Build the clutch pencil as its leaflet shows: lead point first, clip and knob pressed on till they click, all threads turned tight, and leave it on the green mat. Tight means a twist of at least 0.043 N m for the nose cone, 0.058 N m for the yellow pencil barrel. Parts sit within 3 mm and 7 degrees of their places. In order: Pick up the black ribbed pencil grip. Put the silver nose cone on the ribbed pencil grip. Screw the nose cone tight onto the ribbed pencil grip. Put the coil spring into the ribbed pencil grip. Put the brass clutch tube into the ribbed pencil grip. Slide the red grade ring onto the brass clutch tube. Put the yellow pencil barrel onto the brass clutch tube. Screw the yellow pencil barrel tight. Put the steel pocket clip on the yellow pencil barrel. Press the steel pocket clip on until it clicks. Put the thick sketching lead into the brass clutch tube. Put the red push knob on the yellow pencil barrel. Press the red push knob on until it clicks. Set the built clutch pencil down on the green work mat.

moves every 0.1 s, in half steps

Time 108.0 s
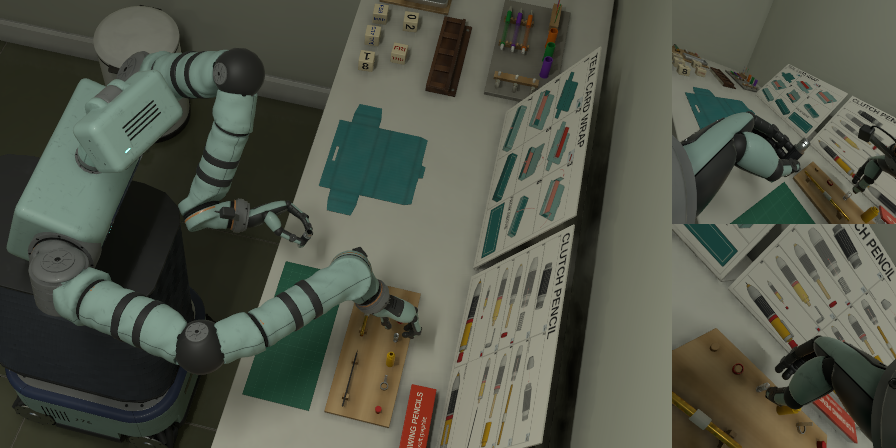C558 R541932459500600500597500476022t512522604i518556606m503556605e453886427 L495916500576526440438500422010t512473605i518450605m503451605e464847543

R498530502
R498522504
R498514502
R498508502
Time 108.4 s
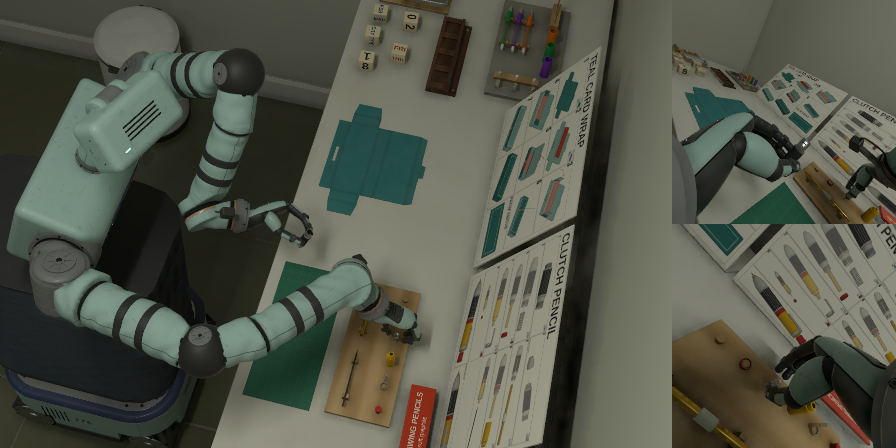C558 R541937460500600500597500476022t512522604i518556606m503556605e453889427 L495916500576526440438500422010t512473605i518450605m503451605e464847543

hold
hold
hold
Rt500505500i500494500m500495500
hold
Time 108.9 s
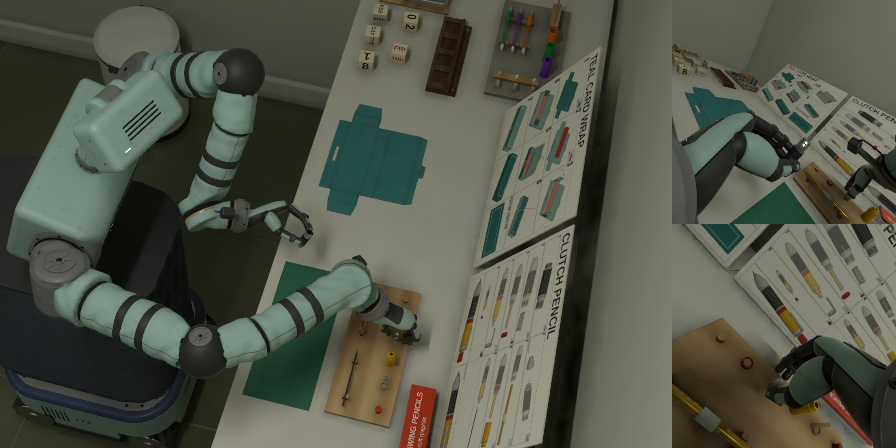C558 R541938460500600500597500476018t512524605i518554606m503554605e453889427 L495916500576526440438500422010t512473605i518450605m503451605e464847543

Ri500494500m500495500
Rt500505500i500494500m500495500
Rt500504500i500494500m500495500
Rt500504500i500493500m500495500
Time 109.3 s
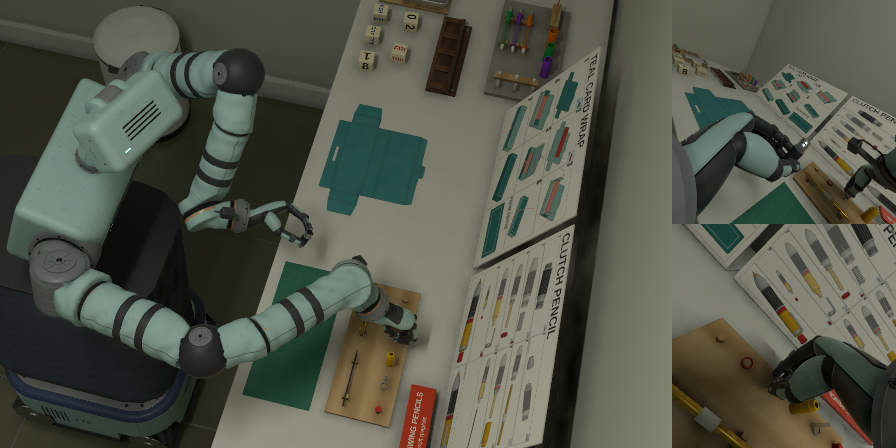C558 R541938460500600500597500476006t513529605i518547606m503548605e453889427 L495916500576526440438500422010t512473605i518450605m503451605e464847543

Rt500505500i500494499m500494500
Rt500505500m500494500
Rt500503499m500499499
Rt500505498i499498499
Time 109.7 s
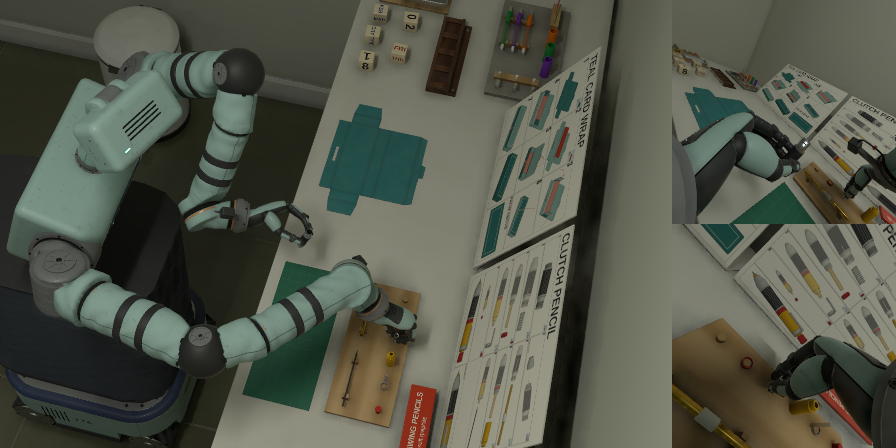C558 R541938460500600500597500476002t513530605i518543605m503546606e453889427 L495916500576526440438500422010t512473605i518450605m503451605e464847543

hold
Rt500506498i500496499m501496498
hold
hold
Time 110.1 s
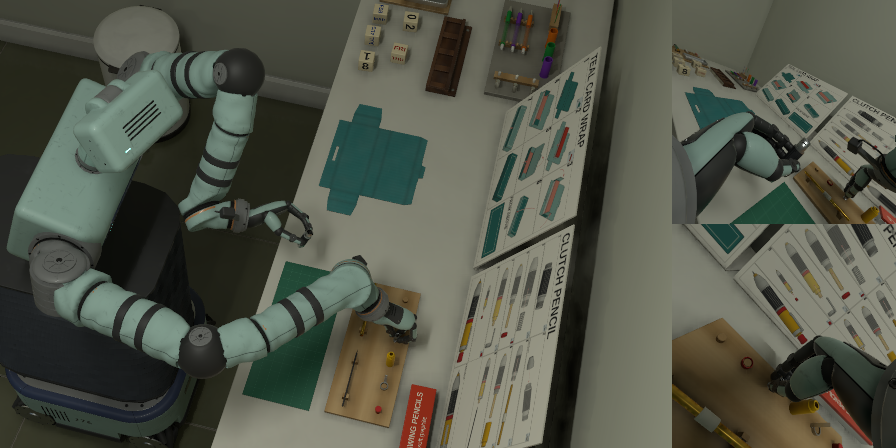C558 R541938460500600500597500476000t513532604i518542605m503547605e453889427 L495916500576526440438500422010t512473605i518450605m503451605e464847543

R498492502
R498484502i499499500m500496499
R498476500
R496468502
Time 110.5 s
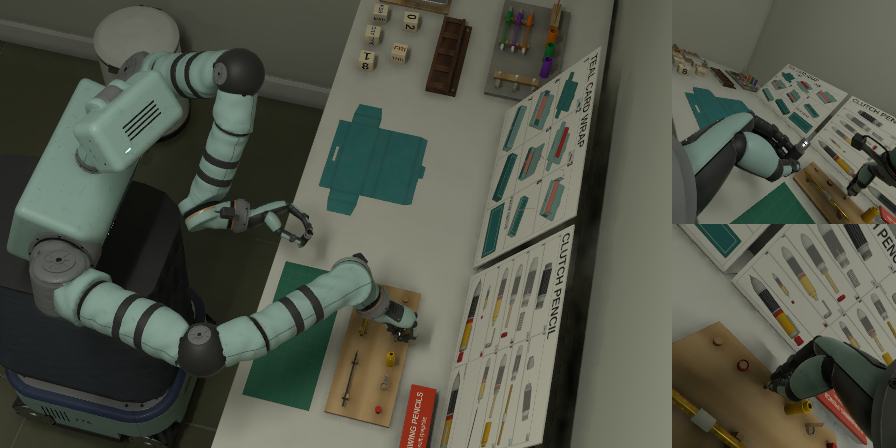C558 R541935459500600500597500476000t513532604i518541605m503547606e453888427 L495916500576526440438500422010t512473605i518450605m503451605e464847543

R489458511500504500500
R477452521500508500500
R461446538500516500500
R448442552500522500500
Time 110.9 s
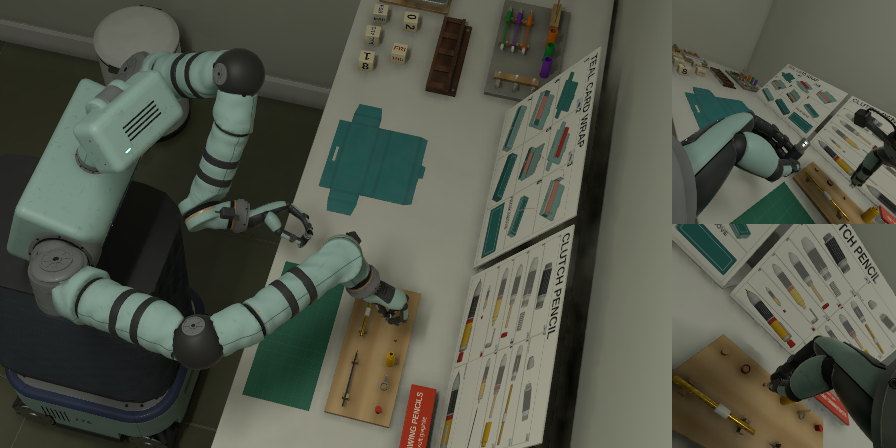C558 R535925465500600500594500467000t513532604i517540605m503547606e452881427 L495916500576526440438500422010t512473605i518450605m503451605e464847543

R438438561500526500500
R431436568500528502500
R429434570500528502500e501448540
R431434570500528504500e502452549
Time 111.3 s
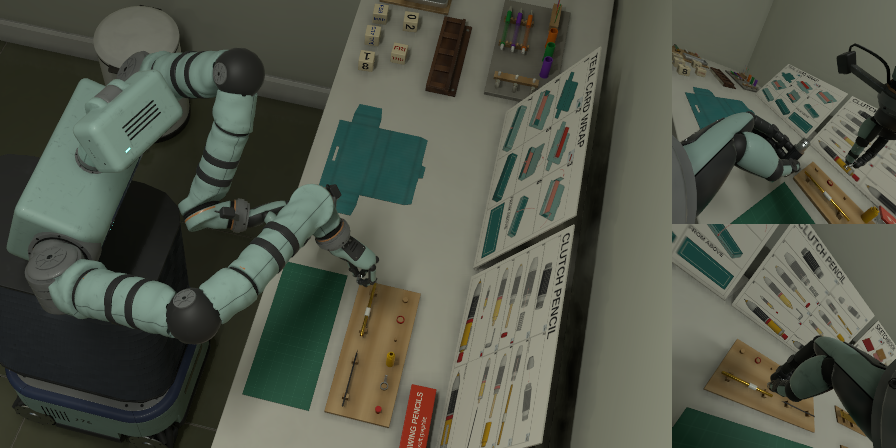C558 R520911479501600500586500448000t513532604i517540605m503547606e451868433 L495916500576526440438500422010t512473605i518450605m503451605e464847543

R435436569498528520500 Le511510505
R438438567498526536500
R442450562499520540500
R447462554500514536500 L498496502
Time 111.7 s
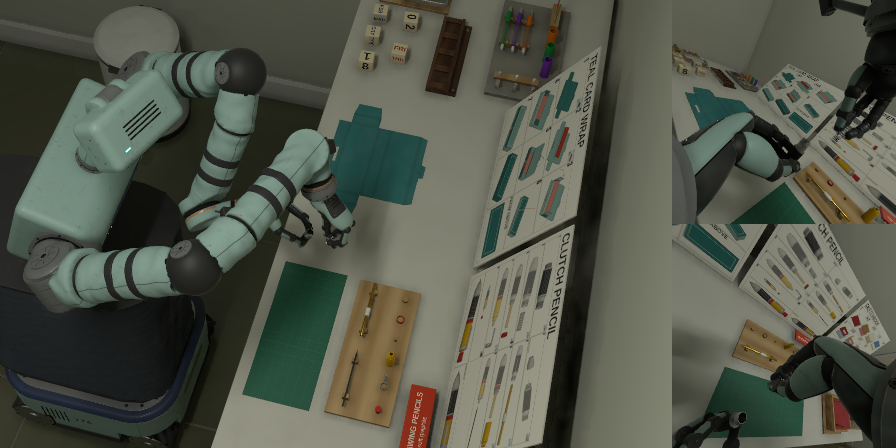C558 R507900493477597501573518434000t513532604i517540605m503547606e451857448 L495916501576526440438500422010t512473605i518450605m503451605e465848544

R455484543499506524500
R464502532
R478510518
R489510505
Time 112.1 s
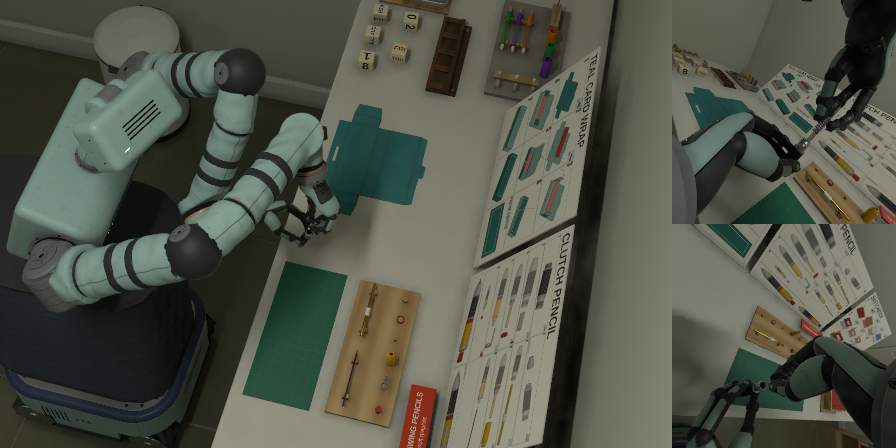C558 R500901499470595500571523433000t513532604i517540605m503547606e451854454 L495916501576526440438500422010t512473605i518450605m503451605e465848544

R494506501
hold
R498498502
hold
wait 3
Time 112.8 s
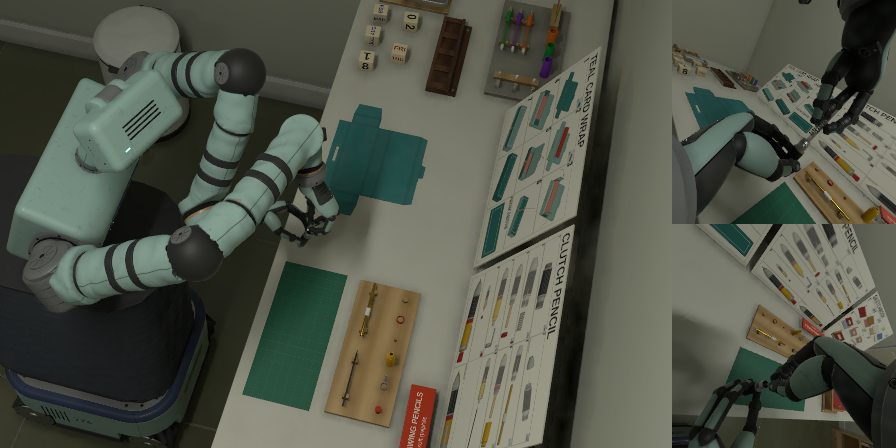C558 R500901499470595501571523433000t513532604i517540605m503547606e451855454 L495916501576526440438500422010t512473605i518450605m503451605e465848544

R498498498504502498500t499504499m501495498
R500498498506502499500 Li499512496m501509497
R500502496508502499500
R500504496510504497500
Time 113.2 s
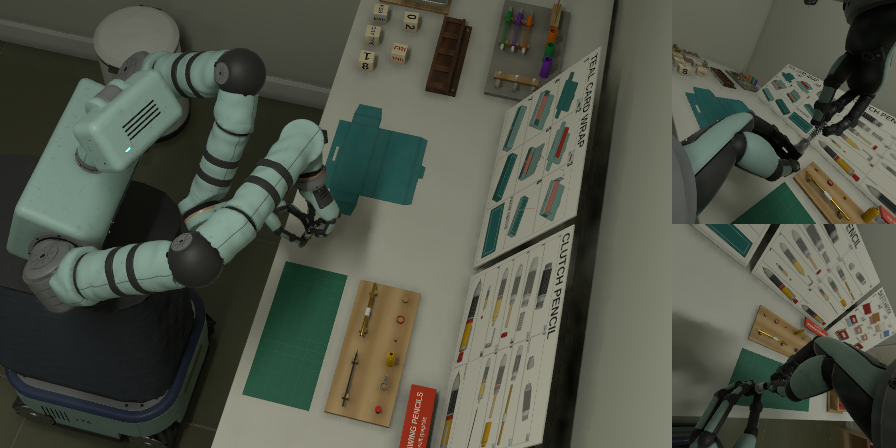C558 R500902498471595506570526433000t512531605i517540605m504547606e451856452 L495916501576526440438500422010t512472605i518450605m503450606e465848544

R500504498
R498504500
hold
hold
hold
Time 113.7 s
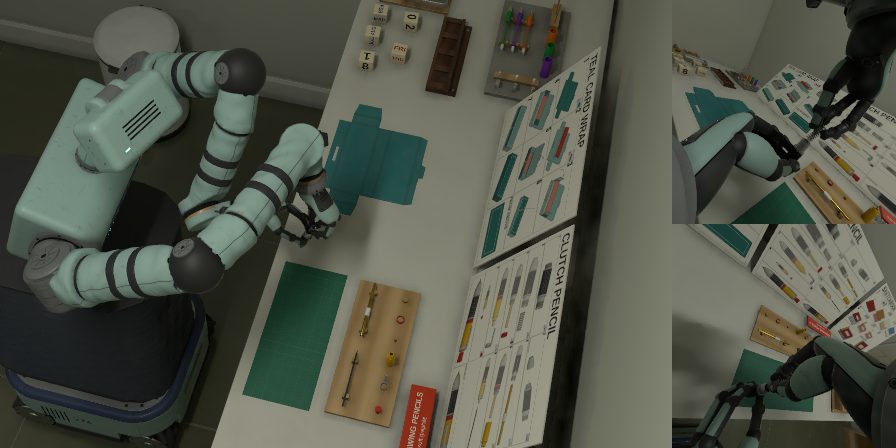C558 R500903498471595508570527433000t512531605i517540605m504547606e452858450 L495916501576526440438500422010t511472605i518450605m503450606e465848544

hold
Lt502479492i499512495m501510495
hold
hold
R496498502500500498500
